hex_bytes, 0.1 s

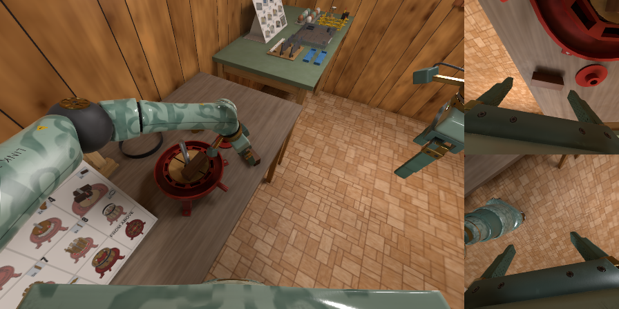R 376 307 234, -1 100 1, 72 0 69, 110. L 37 519 415, 30 93 20, -52 -2 85, 110. Base. Camera 631, 0 80 61, 100 0 0

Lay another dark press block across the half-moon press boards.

80080080080080080000080080080080080080000285D7C57FB
